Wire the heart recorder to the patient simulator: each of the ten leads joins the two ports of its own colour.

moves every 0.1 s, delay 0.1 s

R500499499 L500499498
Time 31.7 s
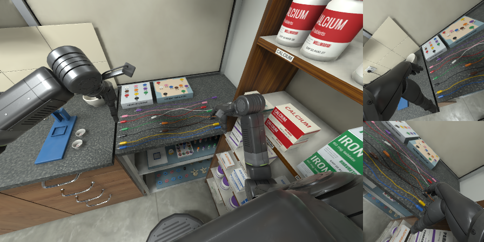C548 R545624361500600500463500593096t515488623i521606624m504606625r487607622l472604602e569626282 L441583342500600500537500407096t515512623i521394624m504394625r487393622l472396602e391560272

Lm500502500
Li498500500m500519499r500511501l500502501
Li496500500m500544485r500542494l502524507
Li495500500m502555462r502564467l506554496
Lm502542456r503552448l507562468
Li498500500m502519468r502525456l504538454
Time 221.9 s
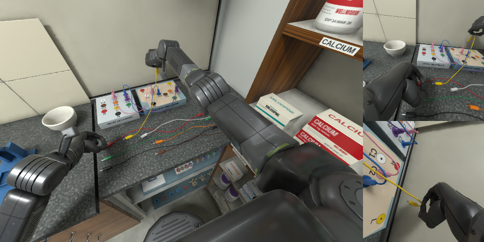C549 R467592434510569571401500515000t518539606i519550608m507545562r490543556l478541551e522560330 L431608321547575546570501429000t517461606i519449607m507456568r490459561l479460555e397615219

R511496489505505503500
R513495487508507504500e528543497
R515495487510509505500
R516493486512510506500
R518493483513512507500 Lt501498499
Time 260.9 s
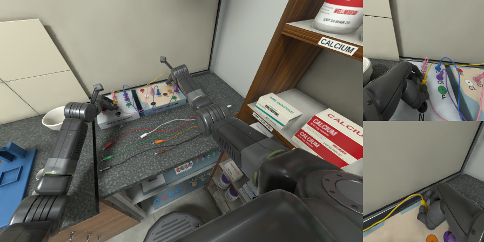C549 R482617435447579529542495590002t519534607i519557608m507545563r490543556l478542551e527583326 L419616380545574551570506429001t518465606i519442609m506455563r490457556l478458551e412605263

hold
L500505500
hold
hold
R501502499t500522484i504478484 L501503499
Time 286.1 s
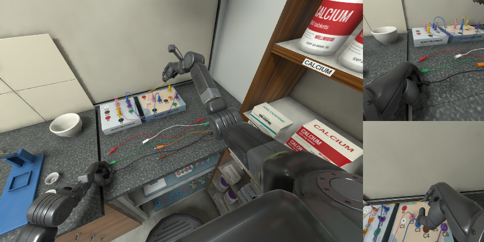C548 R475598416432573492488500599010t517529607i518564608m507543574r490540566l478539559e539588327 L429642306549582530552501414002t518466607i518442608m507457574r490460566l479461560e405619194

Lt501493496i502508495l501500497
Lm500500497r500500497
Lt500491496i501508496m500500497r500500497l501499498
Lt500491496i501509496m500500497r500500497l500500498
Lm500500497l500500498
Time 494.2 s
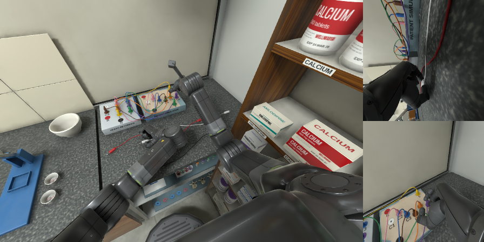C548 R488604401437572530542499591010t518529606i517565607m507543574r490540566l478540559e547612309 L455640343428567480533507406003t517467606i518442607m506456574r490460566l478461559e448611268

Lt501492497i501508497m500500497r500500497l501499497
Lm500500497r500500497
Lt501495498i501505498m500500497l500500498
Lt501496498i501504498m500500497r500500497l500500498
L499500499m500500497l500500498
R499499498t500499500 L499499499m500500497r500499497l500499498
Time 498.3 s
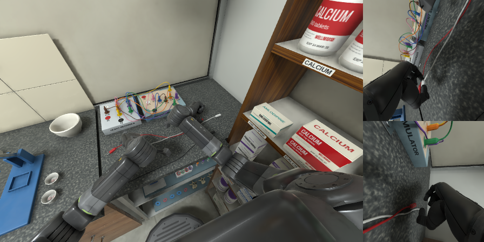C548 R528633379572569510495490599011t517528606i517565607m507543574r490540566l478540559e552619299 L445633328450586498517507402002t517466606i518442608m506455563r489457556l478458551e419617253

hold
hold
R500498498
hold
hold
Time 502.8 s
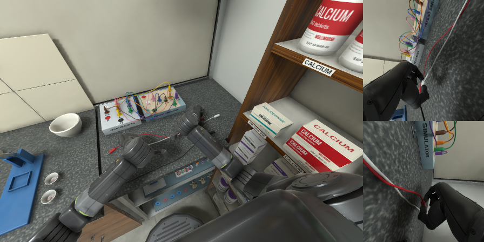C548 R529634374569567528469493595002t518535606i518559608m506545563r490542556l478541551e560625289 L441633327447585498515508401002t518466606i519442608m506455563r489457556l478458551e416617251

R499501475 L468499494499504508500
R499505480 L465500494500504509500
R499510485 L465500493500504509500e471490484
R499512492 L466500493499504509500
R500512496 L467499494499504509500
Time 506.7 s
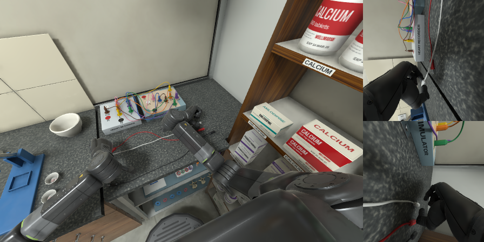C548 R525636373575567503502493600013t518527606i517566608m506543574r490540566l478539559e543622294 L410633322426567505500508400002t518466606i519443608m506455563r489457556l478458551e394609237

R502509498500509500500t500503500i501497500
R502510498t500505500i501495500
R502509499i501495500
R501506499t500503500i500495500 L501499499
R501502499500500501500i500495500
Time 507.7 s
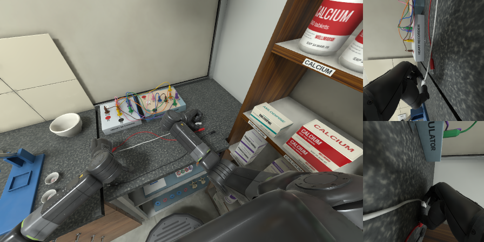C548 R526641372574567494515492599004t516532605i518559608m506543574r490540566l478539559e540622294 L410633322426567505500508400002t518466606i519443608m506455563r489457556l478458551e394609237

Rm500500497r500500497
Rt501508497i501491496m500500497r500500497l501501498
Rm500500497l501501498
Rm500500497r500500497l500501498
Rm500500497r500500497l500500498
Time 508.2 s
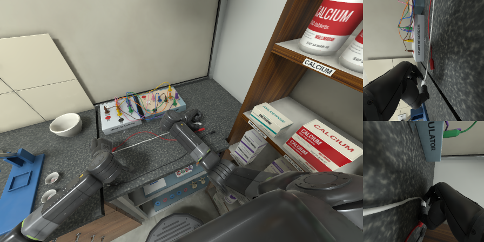C548 R526641372574567494515492599001t517534605i519558608m506544569r490540562l479540556e540622294 L410633322426567505500508400002t518466606i519443608m506455563r489457556l478458551e394609237

R500499500 L500498500
R495488501502498504500m500500497r500501498l500501498 L500492500500500499500
R490476502505495508500 L499485500
R489474503507493510500t500505497i501493496m500501498r500501498l500501498 L498481500501498498500
R491480504506493510500t500502499i501496498r500501498 L497480501502497497500
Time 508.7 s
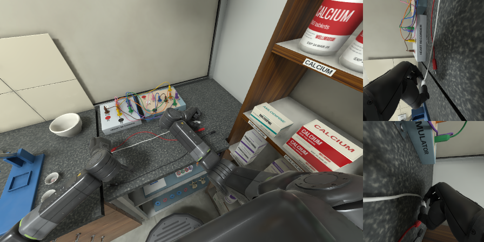C548 R524636373570571499512490599001t517534606i518558608m506544564r490541558l479541552e540622294 L410630323426567505500508400002t518466606i519443608m506455563r489457556l478458551e394608237

R493483505506493510500m500501499l500501499 L497479503503497496500
R493484505506493510500r499502500 L497480504503497496500e497494507
R492485506506493510500e507500501 L497481505503497496500e497494508
R490486507505494510500e510498506 L496482505503496496500
R489485507505495510500e513495510 L495482505504496495500
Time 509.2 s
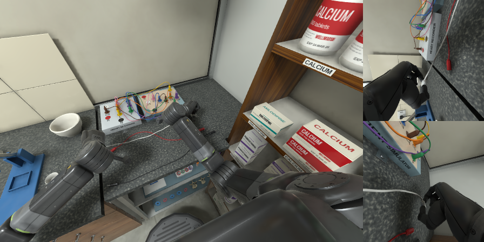C548 R519629376557581513503482598002t518534606i519558608m506545563r490542556l478542551e542622293 L408622324430571505505511401002t518466606i519443608m506455563r489457556l478458551e393605241

R490486507505495511500e514494511 L495483506504496495500i500504499
R489486508505496511500e512494512 L494484506504496495500
R489487508505498511500e510493513 L494486506504496495500
R488486508504499512500e508492513 L493487506504496495500
R488486508504499512500 L492487507504496495500
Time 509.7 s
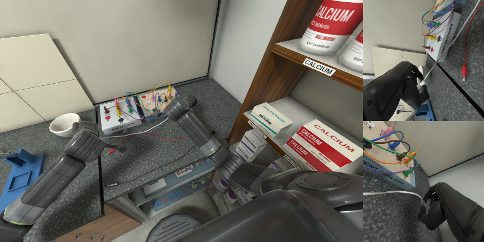C548 R512622381539589526499472596002t518534606i519558608m506545563r490543557l478542551e548619299 L405613328437578505514517403002t518466606i518443609m506455563r489457556l478458551e392604244

R488488508504499511500 L491488507504496495500
R488488508504500511500e498496506 L491488507504496495500
R488489507504501511500e502493510 L491488508504496495500
R488489508504502511500e499494508 L491488508504496495500
R488490508503502511500e494496505 L491489509504496495500
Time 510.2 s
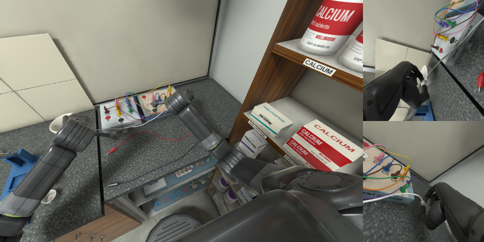C548 R505616386520592532505466594002t518534606i519558608m506545563r490543557l478542551e549616303 L401608332444583506523522405002t518466606i518443609m506455563r489457556l478458551e393602246

R489490507503502511500e496495506 L490489509505497495500
R489490506503502510500e500493508 L489489510505497495500
R488489507503503510500e498493508 L489488510505496495500
R485487509504504514500e496492510 L486486515505495493500
R481484511505505517500e494491510 L481483521507495490500
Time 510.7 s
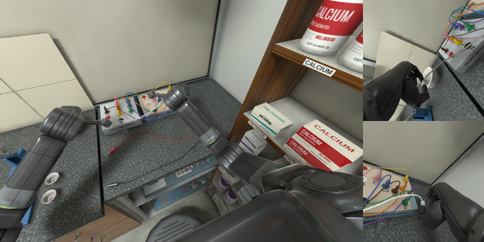C548 R498612390504593537516463591002t518534606i519558608m506545563r490543557l478542551e547614307 L396603338452587509531527409002t518466606i518443609m506455563r489457556l478458551e393601248

R480483512505506518500e494489512 L478481525508494489500
R479482512505506517500e491489511 L477482525508494489500i501504497
R479482511505506517500e492487512 L475483525508494489500t501494497i501505497
R479482510504505517500e494485513 L475484525509495488500i501504498
R480483509503505516500e494484513 L475486525508495488500i501505498
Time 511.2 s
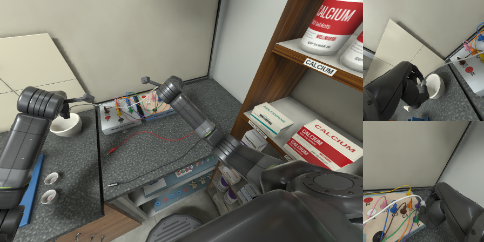C548 R486603397481587545536463586002t518534606i519558608m506545563r490543557l478542551e543608312 L385595350468593516546530417002t518466606i518443608m506455563r489457556l478458551e394596256

R480484509502506515500e490485512 L475488525508495488500t501493496i501506497
R479485508501506514500e486485511 L476488525508495489500t501492496i501507497
R478487507501506513500e481487507 L477490524508495489500t501491495i501508496
R477488507500506512500 L480492524508495488500t502490494i502509495
R477490506499505512500 L482494524508495488500
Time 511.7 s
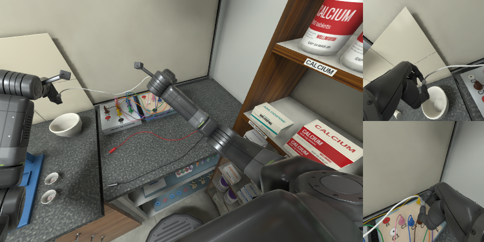C548 R474596402464578551553472580002t518534606i519558608m506545563r490543557l478542551e538600318 L373589364486595527560529425002t518466606i518443608m506455563r489457556l478458551e396589263

R478492505498505510500 L486497524508495488500
R478495504497506509500 L490498525508495488500t501490495
R479499503496506507500 L498501525507495488500
R480503502496506506500 L505503526507495488500
R481507501496505506500e482485502 L515506526507495488500
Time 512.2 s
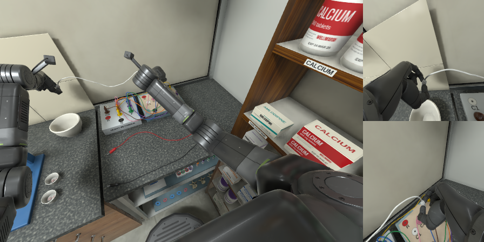C548 R462593405457574552565486575002t518534606i519558608m506545563r490543557l478542551e524595318 L367588378505592539572523435002t518466606i519443608m506455563r489457556l478458551e400581272

R482510500495505505500e487483504 L523507526507496488500t501491495i501508496
R486512500495505504500e490484504 L529510526507496488500t501492496i501507496m500500499
R488513500496504504500e491486504 L532512525506495488500t500495498i500504498r500500499
R492514500498502503500e497491504 L533516521506495488500
R495516500500501502500e500495503 L533519517506496487500m500500501r501500500
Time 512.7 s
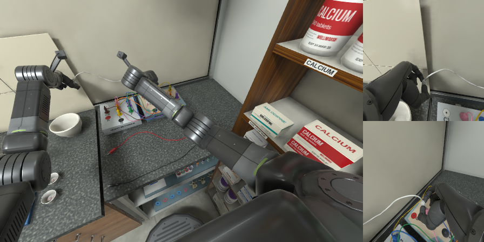C548 R453599406455574550572497569002t518534606i519558608m506545563r490543557l478542551e517588319 L378593392521584550581513443002t518466606i519443608m507455562r489457556l478458551e409577280

R499517500e503497504 L530524511505496488500r500500501
R500519499500500501500e504499503 L527526505505496489500
R503520499e504503500 L522526495504497492500
R503519499500500501500t499502499i501495497m500500501e502506498 L518522489502498495500
R503512499 L510513490
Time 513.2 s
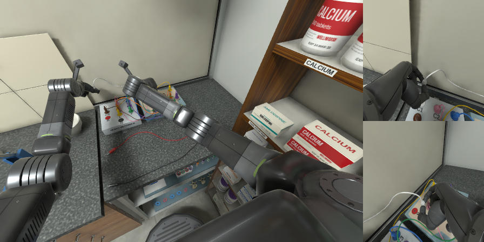C548 R451609406454573550573499568002t518534606i519558608m506545563r490543557l478542551e519587320 L393606397534574559586501449002t518466606i518443608m506455563r490457557l478458551e417585280

R502503499
hold
hold
hold
hold
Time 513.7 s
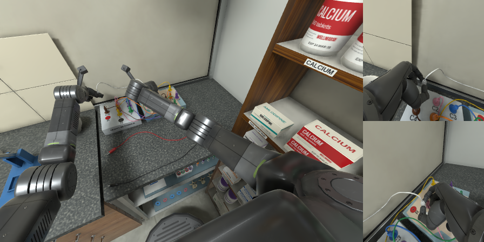C548 R451612406454573550573500568002t517534606i519558608m506545564r490543557l478542551e520589319 L395609395534573559587500450002t518466606i518443608m506455563r490457557l478458551e418590278

hold
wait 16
R501499499 L502500499500499500500
R501500499500498501500 L502502499500497500500
R502501499500496501500 L502506498500494501500
R503502499501495500500 L501508498499491501500
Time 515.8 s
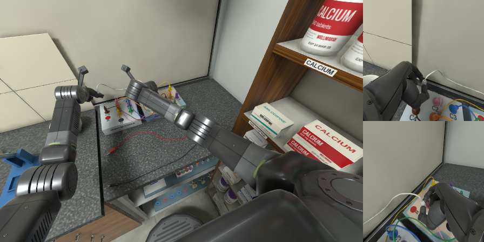C548 R451612406453573550572500569002t517534606i519558608m506545564r490543557l478542551e520589319 L395610395533573560588500452002t518466606i518443608m506455563r490457557l478458551e419590278

R501503499501494501500 L502511498499489501500
R501503499501494501500 L502513499499488501500
R502502500501494501500 L502519498499491501500
R501502499500495500500 L501521499500494501500
R501502499500496500500 L501519498
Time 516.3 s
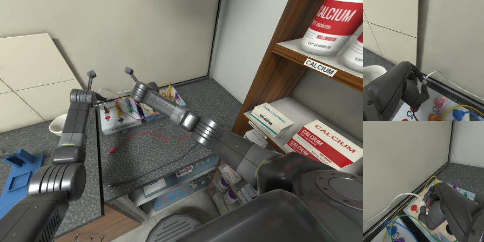C548 R451614406447572546565499576002t517534606i519558608m506545564r490543557l478542551e525592320 L395617395521575563595501467002t518466606i518443608m506455563r490457557l478458551e423592279

R500500499500497501500 L500512499500498500500
R501499499 L500505499
hold
hold
hold
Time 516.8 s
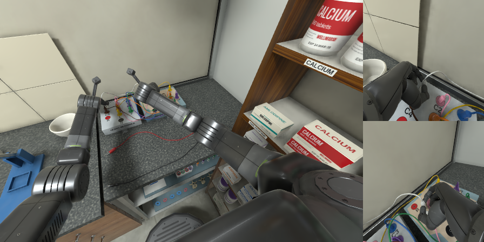C548 R451614406445571543562500579002t517534606i519558608m506545564r490543557l478542551e526593320 L395623395519575564596501471002t518466606i518443608m506455563r490457557l478458551e424593279

hold
hold
R500498499
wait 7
R500499498500502500500
R500500498500504500500
R500500499501506500500
R501501499501508500500
R500502498500510500500
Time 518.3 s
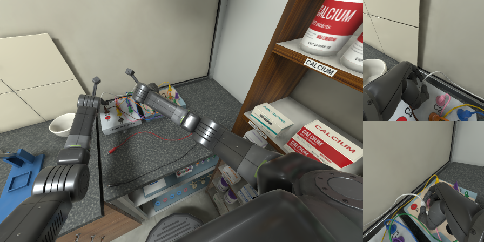C548 R451615406447571546566500575002t517534606i519558608m506545564r490543557l478542551e524592319 L395623395519575564596501471002t518466606i518443608m506455563r490457557l478458551e424593279

R499502498500512500500e483488499
R500503498500513500500
R501505498500513500500e482483500
R500511498499511500500e483483498
R501513500500508500500t501503498i501494497e484486498
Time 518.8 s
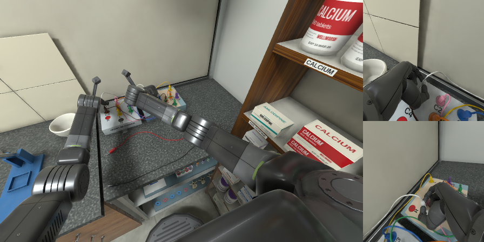C548 R451617406457571556580500560002t517534606i519558608m506545564r490543557l478542551e516588318 L395623395519575564596501471002t518466606i518443608m506455563r490457557l478458551e425593279

R501514499500505500500e487492497
R502511499500503500500e491494497
hold
hold
hold
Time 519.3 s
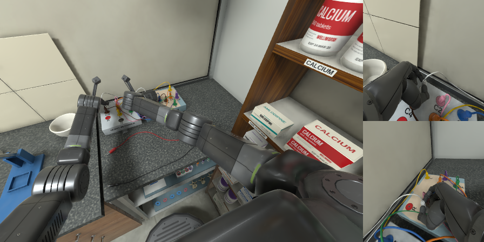C548 R451623406463571560585500553002t518534606i519558608m506545564r490543557l478542551e511584318 L395623395519575564596501471002t518466606i518443608m506455563r490457557l478458551e425593279

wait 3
R502500499500500499500 L501500499500500501500
R502502499 L501502499499500502500
R502502499500500499500e497495501 L501502499
R502501498e499495503 L501501499
R502500499e499495502
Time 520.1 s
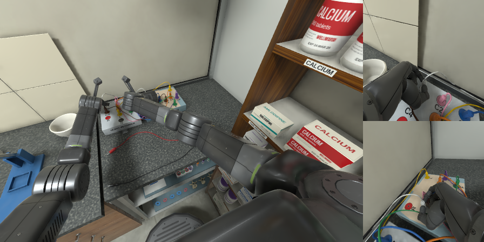C548 R452624406464572559585499553002t518534606i519558608m506545564r490543557l478542551e511583318 L395624395518576563596502471002t518466606i518443608m506455563r490457557l478458551e425593279

R501502498e497497500 L502501498
R501502499e497497499 L501502499
R501502499e497498500 L501503499
R501501499 Li501505498
Li501506497
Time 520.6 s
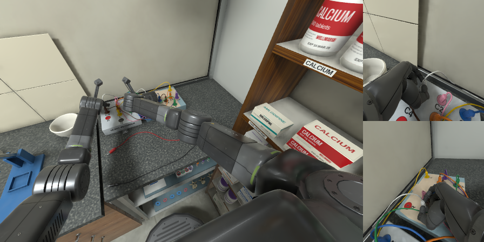C548 R452626406464572559585499553002t518534606i519558608m506545564r490543557l478542551e511582318 L395625395518575563596502471002t518466606i518443608m506455563r490457557l478458551e425593279

Rt500505498i501493497m500500499 Lt500494497i501507497
Rr500500499 Lt500493496i501508496r500500499
Rt500507497i501491496 Lt501492496i502508496
Rt500508497i501490495 Lt501491496i502509495m500500499
Rt500509496 Lt501490495i502510495
